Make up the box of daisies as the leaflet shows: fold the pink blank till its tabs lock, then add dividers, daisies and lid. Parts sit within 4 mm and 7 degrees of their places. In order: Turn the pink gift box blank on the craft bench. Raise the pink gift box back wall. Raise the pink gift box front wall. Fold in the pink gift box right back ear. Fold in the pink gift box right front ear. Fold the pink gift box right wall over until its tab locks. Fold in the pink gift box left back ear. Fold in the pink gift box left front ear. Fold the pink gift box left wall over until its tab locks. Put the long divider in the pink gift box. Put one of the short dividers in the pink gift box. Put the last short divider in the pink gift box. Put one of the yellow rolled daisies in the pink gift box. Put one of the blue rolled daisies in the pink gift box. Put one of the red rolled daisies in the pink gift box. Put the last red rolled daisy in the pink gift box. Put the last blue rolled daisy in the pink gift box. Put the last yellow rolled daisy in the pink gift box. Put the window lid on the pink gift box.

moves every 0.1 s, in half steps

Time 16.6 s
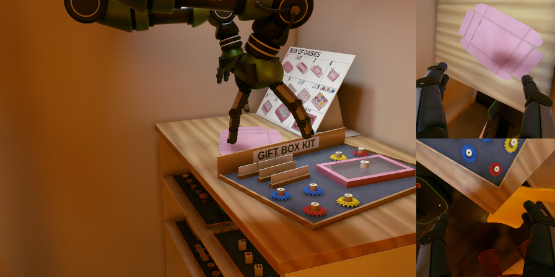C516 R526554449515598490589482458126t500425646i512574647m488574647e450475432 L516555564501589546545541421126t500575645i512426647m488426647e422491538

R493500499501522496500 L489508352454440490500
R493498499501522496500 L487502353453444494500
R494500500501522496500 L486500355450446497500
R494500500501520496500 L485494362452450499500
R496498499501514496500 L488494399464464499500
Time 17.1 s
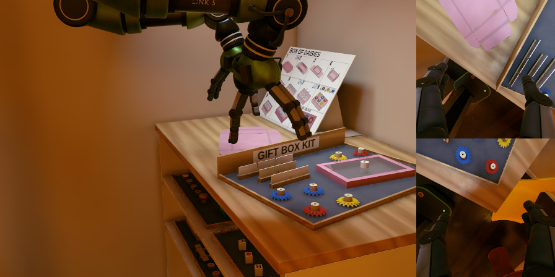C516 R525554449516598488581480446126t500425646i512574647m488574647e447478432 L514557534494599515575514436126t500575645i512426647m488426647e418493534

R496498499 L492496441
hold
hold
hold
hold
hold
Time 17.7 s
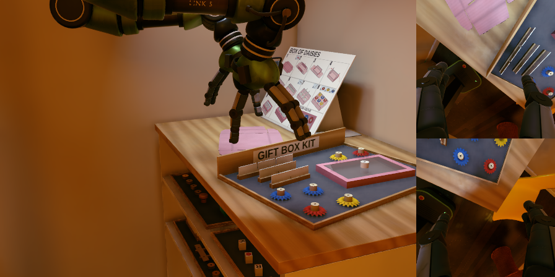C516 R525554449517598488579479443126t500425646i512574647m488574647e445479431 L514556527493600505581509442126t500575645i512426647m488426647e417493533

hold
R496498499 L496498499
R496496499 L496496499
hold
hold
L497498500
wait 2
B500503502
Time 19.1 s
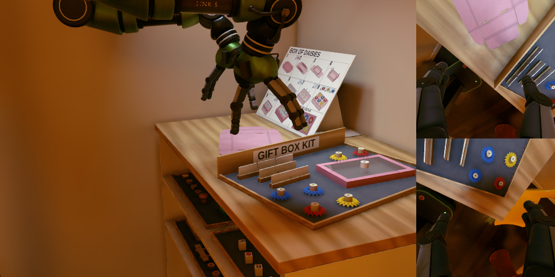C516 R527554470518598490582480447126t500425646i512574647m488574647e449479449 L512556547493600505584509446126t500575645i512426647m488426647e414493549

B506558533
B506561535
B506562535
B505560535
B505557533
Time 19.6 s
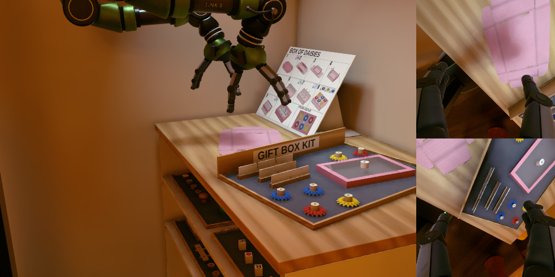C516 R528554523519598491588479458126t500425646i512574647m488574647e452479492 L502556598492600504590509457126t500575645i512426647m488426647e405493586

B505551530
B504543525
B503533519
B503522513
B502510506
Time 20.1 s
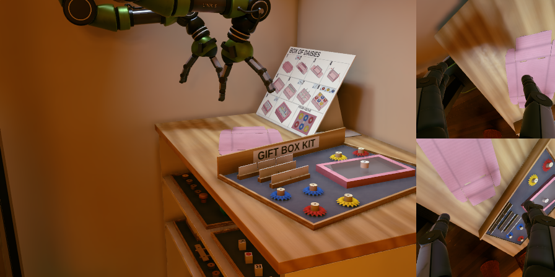C516 R524554559520598492592479466126t500425646i512574647m488574647e451479520 L492556631492600503593509465126t500575645i512426647m488426647e397493610

hold
R499500492
hold
hold
hold
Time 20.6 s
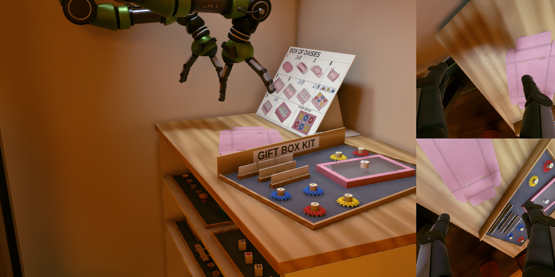C516 R524554558519598493592479466126t500425646i512574647m488574647e452479520 L492556630492600504593509465126t500575645i512426647m488426647e397493611

hold
hold
hold
hold
hold
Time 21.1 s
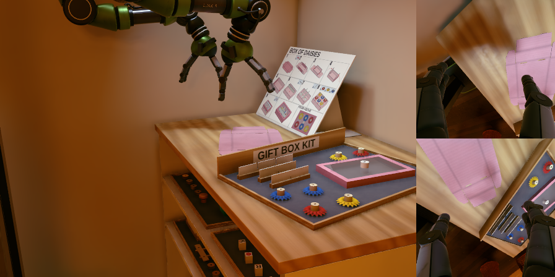C516 R524554559520598493592479466126t500425646i512574647m488574647e452479521 L492556631492600503593509465126t500575645i512426647m488426647e397493611

hold
hold
hold
R497500500 L497500500
R498508499e506506502 L498510499e504510501
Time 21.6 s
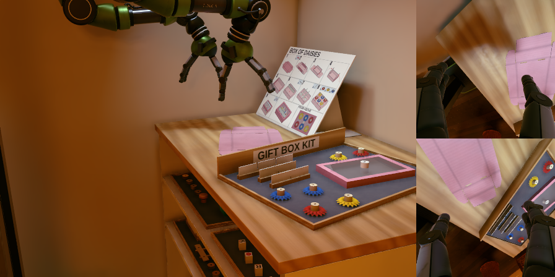C516 R524554558520598493592479466126t500425646i512574647m488574647e452479520 L492556631492600503593509465126t500575645i512426647m488426647e397493611

R498524499e504522501 L498524499e504524501
R497542497e504538501 L498542499e504540501
R498558499e506546502 L498556499e504550501
R498564499e507550504 L498564499e504554501
R498562499e506552502 L498562499e504556501
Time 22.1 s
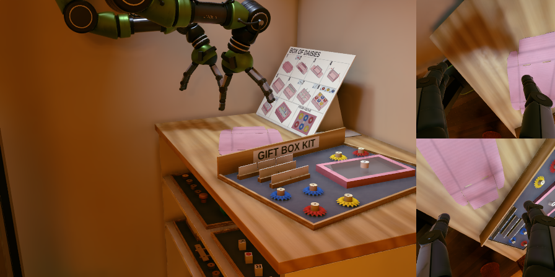C516 R524563558520598493592479466126t500425646i512574647m488574647e452486521 L492565631492600503593509465126t500575645i512426647m488426647e397500611

R497560500e506554502 L498560499e504556501
R496558499e504554501 L498558499e504556501
R496556499e504554501 L498556499e504556501
R497554497e504554501 L497554500e504556501
R498554499e504554501 L497554500e504556501
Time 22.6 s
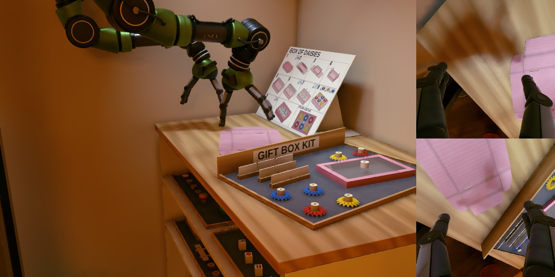C516 R524574558520598493592479466126t500425646i512574647m488574647e452498521 L492577631492600503593509465126t500575645i512426647m488426647e397512611

R498556499e504554501 L497556500e504556501
R498554499e504554501 L498554499e504556501
R498546499e502556501 L498546499e504556501
R498530499e502544501 L498530499e503544500
hold
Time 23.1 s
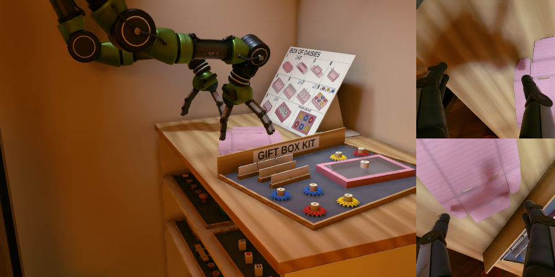C516 R524584558520598493592479466126t500425646i512574647m488574647e452509521 L492587631492600503593509465126t500575645i512426647m488426647e397523611

hold
hold
hold
R502528494 L504530493
R507552488 L507554488
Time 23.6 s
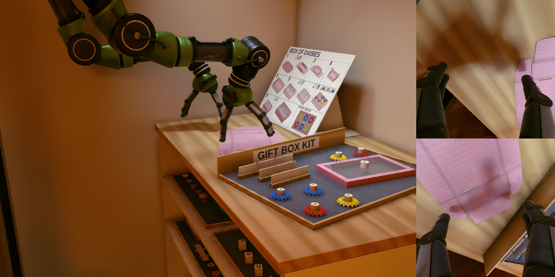C516 R524586558520598493592479466126t500425646i512574647m488574647e452510521 L492588631492600503593509465126t500575645i512426647m488426647e397524611

R506560487 L506562487
R502548491 L505550491
R498528496 L501530496
hold
hold
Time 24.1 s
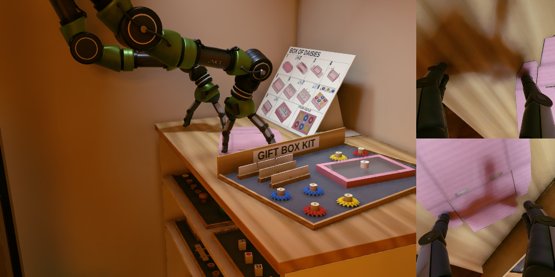C516 R525594557519598493592480466126t500425646i512574647m488574647e456507521 L494596629493600503593508465126t500575646i512426647m488426647e399523611

L496510499
hold
hold
R497504497 L497504497
R496500499497502497500t500499500 L497500500
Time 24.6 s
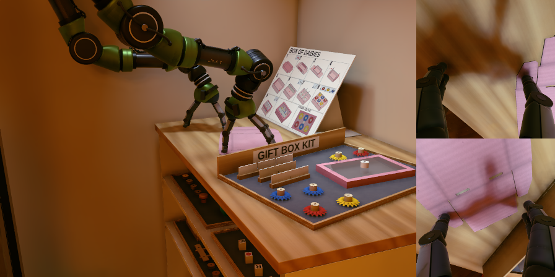C516 R525594557518598494592481466126t500425646i512574647m488574647e457506522 L494596629494600503593507465126t500575645i512426647m488426647e399524611

R483498501497504497500 L500498506502504504500
R468498507497506497500 L507498511502506504500
R456500512500506497500 L510500516500510503500
R446500517500508497500 L515500520500512503500
R437500523500510497500 L522500524500514503500
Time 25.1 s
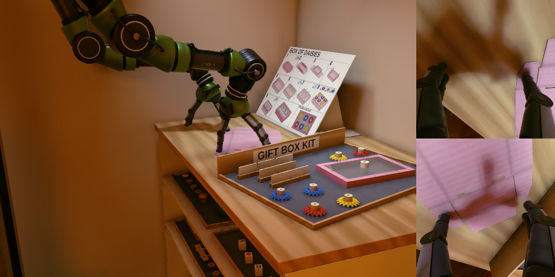C516 R520593558519598492591480463126t500425646i512574647m488574647e450511520 L495596631493600503592507461126t500576645i512426647m488426647e401523612

R427500528498512499500 L528500523500516503500
R421502535500514500500t500499499 L534500521502518501500
R418502538500516500500t500500499 L537502515502518501500
R420502542500516500500 L540502508502520501500t500499501
R420500545500518500500 L541500501502520501500
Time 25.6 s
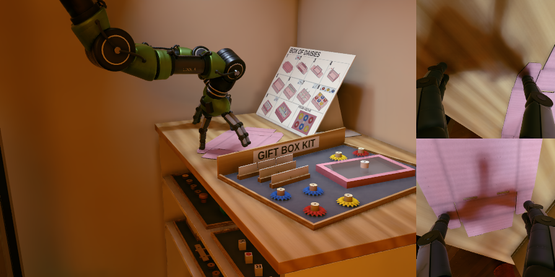C516 R506594565518598491587480454126t500425645i512574647m488574647e438519519 L502596635493600504586508450126t500576645i512426647m488426647e410518616

R422500549498518499500 L540500492502520501500t500498501
R425500555500518500500 L538502485502520501500
R430500559500518500500 L535502477500520503500
R436500561500520500500 L532502472500518503500
R440500565500520500500 L526502469502516501500t500499500
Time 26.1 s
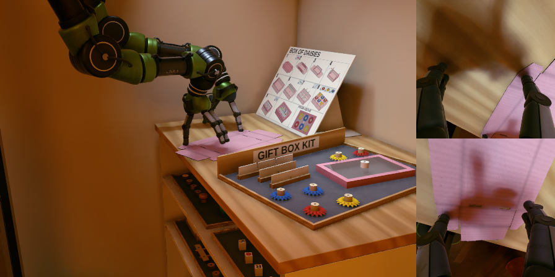C516 R492593575517598488580479444126t500425645i512574647m488574647e429522520 L510596633494600505579508439126t500574646i512426647m488426647e421511618

R445500566500520500500t500499501 L519502469502514501500
R454500561500518500500 L513502472502512501500
R465500551501516498500 L511502475502510501500t500501499
R479496534 L505496481
R489488517 L502488488t500502499
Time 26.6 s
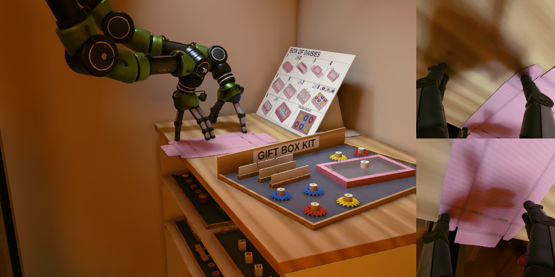C516 R483593587515598486573479435126t500425646i512574647m488574647e427522523 L514596628494600505574508433126t500574645i512426647m488426647e425508617

R495472506 L500472494
R497458500t500500499 L500458497
R498462499 L497460497
hold
hold
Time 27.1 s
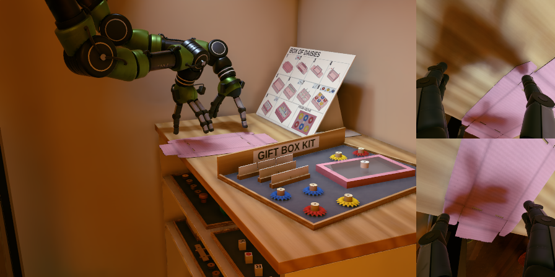C516 R483588587516598486572479434126t500425645i512574647m488574647e426522522 L514590627494600506574508433126t500575645i512426647m488426647e422510616

hold
hold
hold
R519498487502516501500 L498500499
R537498474502532501500 L497504500
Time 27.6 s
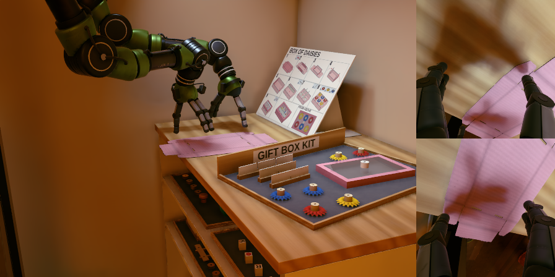C516 R484587587515598486572479433126t500425645i512574647m488574647e426522522 L514590627494600506574509433126t500575645i512426647m488426647e422510616

R556498464503544503500 L497506500
R562500461503548503500 L497508500
R566500459503550503500 L497506500
R564500457503550503500 L497506500
R564498457504552501500 L497506500500498500500
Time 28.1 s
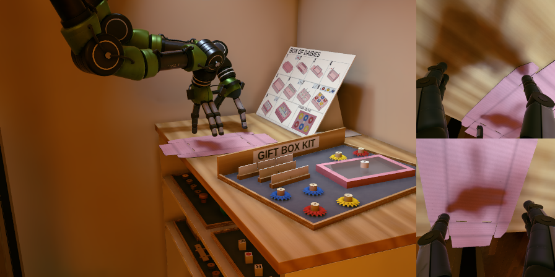C516 R496588580508598484547482414126t500425645i512574647m488574647e431521521 L514592628494600506574509433126t500575645i512426647m488426647e423510616

R564496457504552501500 L496508502
R564498457506550500500 L494508500
R564498457506550500500 L494506500
R564498457506550500500 L496506499
R563498459506550500500 L497506500
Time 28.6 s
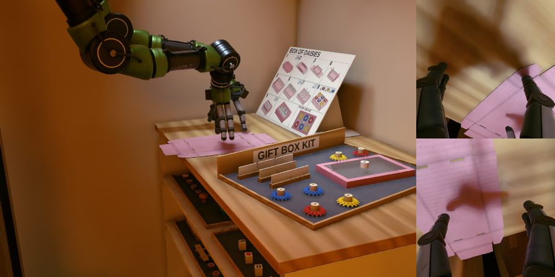C516 R509587572502599486515486402126t500425645i512574647m488574647e436520518 L513593628494600506574509433126t500575645i512426647m488426647e423510616

R565498460504550498500 L497506500
R564500457504550498500
R564500457504550498500 L498504499
R564502457504550498500
R563506459504550498500 L497504497
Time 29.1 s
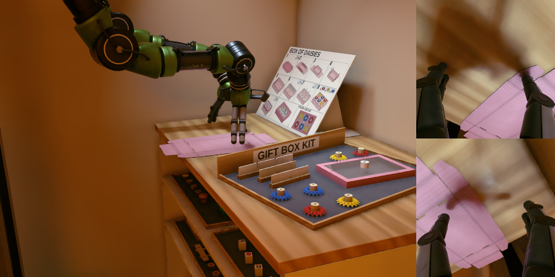C516 R522588564498599489481489403126t500425645i512574647m488574647e442517517 L513595628494600506574509433126t500575645i512426647m488426647e424509616

R559514461504550498500
R543524471504544498500 L496504499
R525536482503536497500 L497504500
R509538492
R501534498 L497502500t500500501
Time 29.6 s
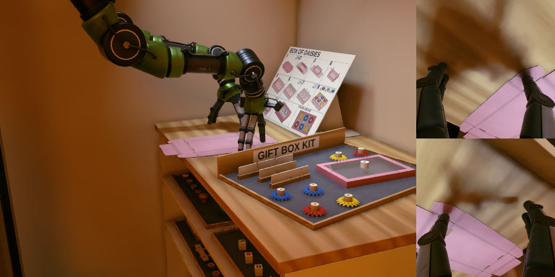C516 R530593559495600492455491411126t500425645i512574647m488574647e447515516 L513596628494600506574508433126t500575645i512426647m488426647e424509616

R498522499
R497510500500502500500 Lt500499501
hold
hold
R498500499500500500500t500501501
Lt500499500
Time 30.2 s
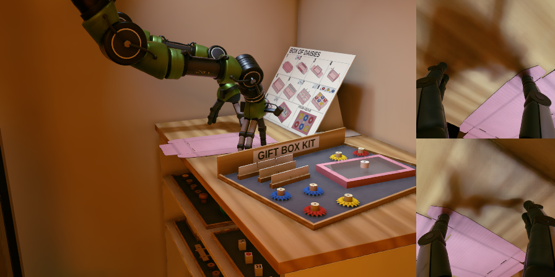C516 R530596559496600492453491412126t500425646i512574647m488574647e447514516 L513596628494600505574508433126t500575646i512426647m488426647e424509617

R498502499 L498502499
R498504499 L498506499
R498508499 L498508499
Rt500501500 L497508500
hold
Lt500499501
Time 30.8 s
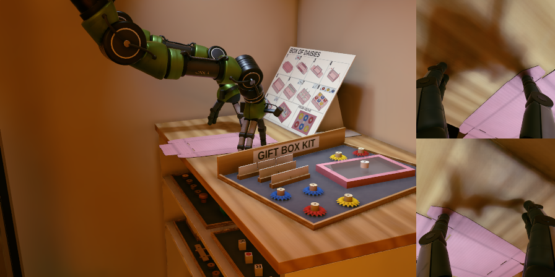C516 R530596559496600493453492412126t500424645i512574647m488574647e447514516 L513596628495600505574507433126t500576645i512426647m488426647e425508617

hold
Lt500498501
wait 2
R497502500t500502501 L496502499
R496498499 L494500498
R481498495 L480498493
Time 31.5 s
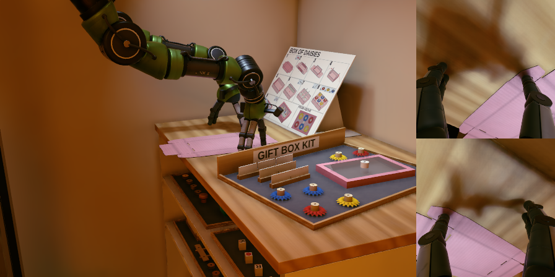C516 R530596559496600493453492412126t500425645i512574647m488574647e447515516 L513596628495600505574507433126t500575646i512426647m488426647e424509617

R466498490497498500500 L462500489
R448498485 L440500484
R433498480499496502500 L426500479
R427498478499496502500 L417500477
R427500478499496502500 L417502477500498503500
